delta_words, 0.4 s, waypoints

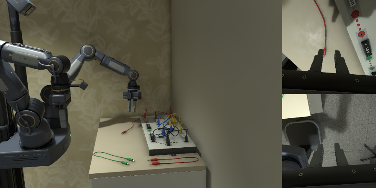R -304 306 993, 0 100 0, 8 0 -100, 25. L -74 443 1667, -8 99 -14, 88 0 -47, 25. Base. Camera 1371, -1 20 98, 100 3 0

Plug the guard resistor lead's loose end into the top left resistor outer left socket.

R right 0 L left 39 down 41 near 47 tipnear 22 cw 2 tipleft 13
